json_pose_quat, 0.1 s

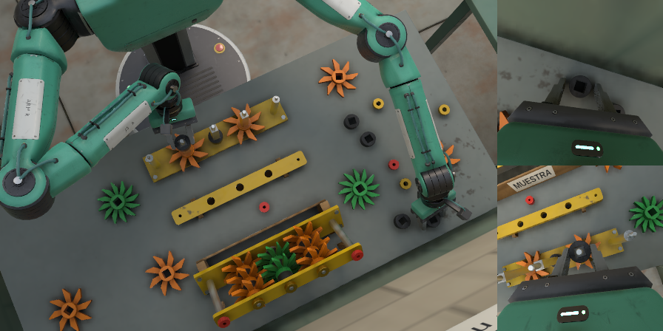R 399 -87 137, 50 -7 -87, -15 -99 -1, 40. L 874 455 20, 49 8 -87, 14 -99 -1, 57. Base. Camera 712 -60 1367, -14 8 -99, 43 90 1
{"right": {"position": [0.399, -0.087, 0.137], "rotation": [0.017, 0.963, -0.076, 0.258], "gripper": 0.040}, "left": {"position": [0.874, 0.455, 0.020], "rotation": [0.025, -0.964, -0.065, -0.258], "gripper": 0.057}, "base": [0.000, 0.000, 0.000]}

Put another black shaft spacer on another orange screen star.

{"right": {"position": [0.400, -0.088, 0.134], "gripper": 0.030}, "left": {"position": [0.875, 0.454, 0.020], "rotation": [0.025, -0.963, -0.069, -0.258], "gripper": 0.017}}
